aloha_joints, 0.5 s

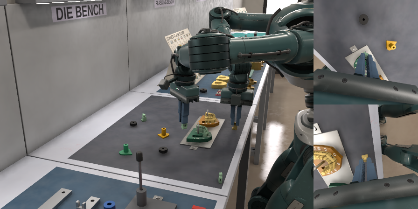R joints 96 1 -117 121 -99 64 -152, 238 22 895, 0 0 -100, -100 -4 0, 7. L joints 93 53 -105 120 85 -78 -66, 384 200 952, 1 0 -100, 72 -70 1, 6. Torso joints 440. Base. Camera 100 1180 1355, 34 -88 -33, -93 -36 -1
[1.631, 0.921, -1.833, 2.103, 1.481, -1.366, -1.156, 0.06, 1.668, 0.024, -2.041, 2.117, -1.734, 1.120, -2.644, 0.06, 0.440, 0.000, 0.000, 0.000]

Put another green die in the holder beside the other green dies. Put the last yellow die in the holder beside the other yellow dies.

[1.619, 0.838, -1.870, 2.260, 1.419, -1.346, -1.258, 0.00, 1.667, 0.023, -2.042, 2.117, -1.736, 1.120, -2.643, 0.00, 0.441, 0.000, 0.000, 0.000]
